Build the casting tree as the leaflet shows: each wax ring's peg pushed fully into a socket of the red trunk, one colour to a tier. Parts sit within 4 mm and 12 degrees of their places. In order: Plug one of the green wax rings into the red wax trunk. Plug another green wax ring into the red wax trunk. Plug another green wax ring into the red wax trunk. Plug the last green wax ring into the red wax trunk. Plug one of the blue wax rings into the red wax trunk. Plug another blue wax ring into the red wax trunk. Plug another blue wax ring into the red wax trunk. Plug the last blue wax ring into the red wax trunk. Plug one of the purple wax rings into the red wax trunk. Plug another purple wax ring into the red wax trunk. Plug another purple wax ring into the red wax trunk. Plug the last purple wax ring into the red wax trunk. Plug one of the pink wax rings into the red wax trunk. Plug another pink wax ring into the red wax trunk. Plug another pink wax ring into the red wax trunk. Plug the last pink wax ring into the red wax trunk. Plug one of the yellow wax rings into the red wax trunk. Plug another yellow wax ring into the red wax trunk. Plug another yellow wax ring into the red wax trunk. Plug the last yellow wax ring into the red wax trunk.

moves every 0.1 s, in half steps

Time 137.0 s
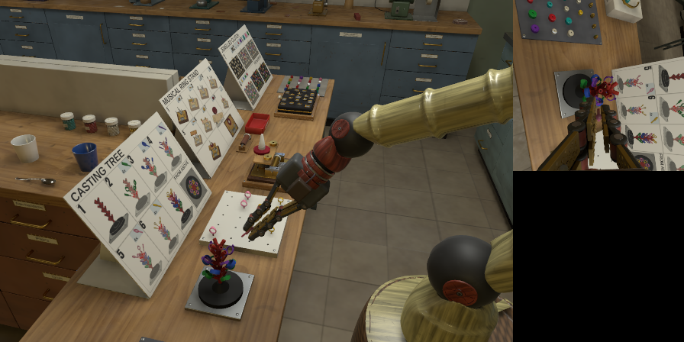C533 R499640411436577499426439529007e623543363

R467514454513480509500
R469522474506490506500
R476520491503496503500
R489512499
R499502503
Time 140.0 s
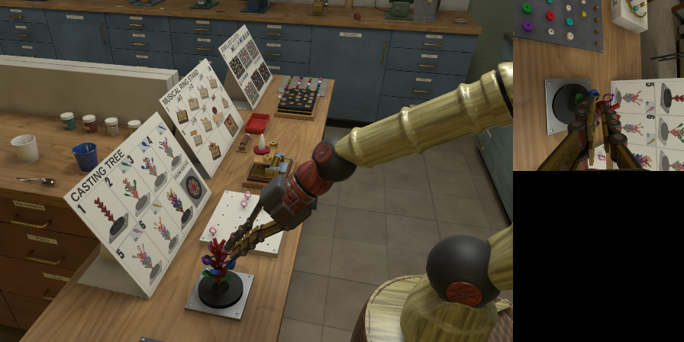C533 R489648405433574498427434517007e618545370

R499502503
hold
hold
R501500502500500500511
R503498501
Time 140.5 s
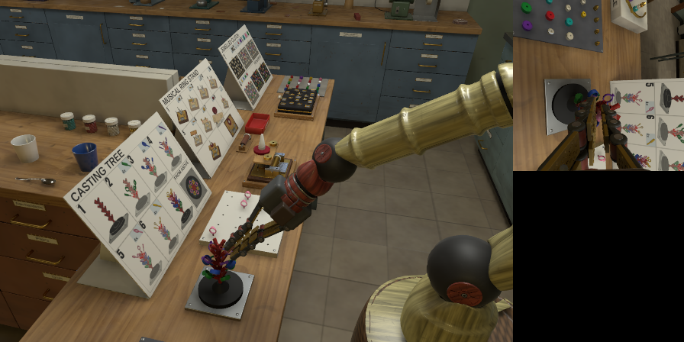C533 R489648405433574498427434517007e618546370

hold
hold
hold
hold
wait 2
R506492500
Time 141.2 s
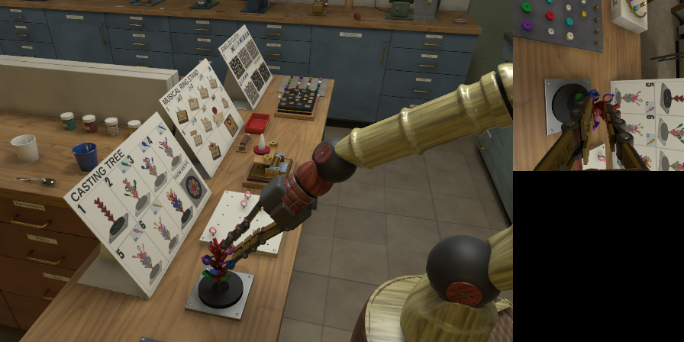C533 R489648405433574498427434517018e618546370

R510488499
R520476502497502499500
R526464509
R526458530495506497500
R520462552490514495500
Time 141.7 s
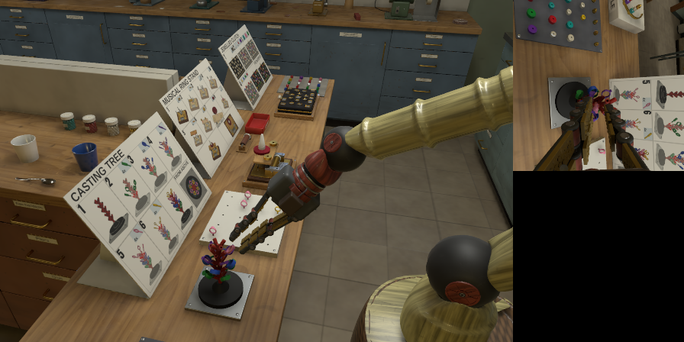C533 R493643406433574498427435518018e623545366

R500478575480526489500
R483496589472536485500
R472510586467546481500
R470516574466554479500
R472518559466558479500
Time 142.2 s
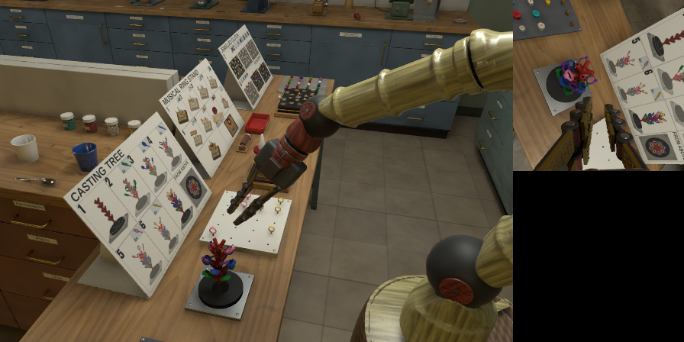C533 R490641425442582499430451552018e605538374

R475518549471558480500
R476520545474558483500
R473522542476558482500
R473524542476560482500
R471526542478560484500
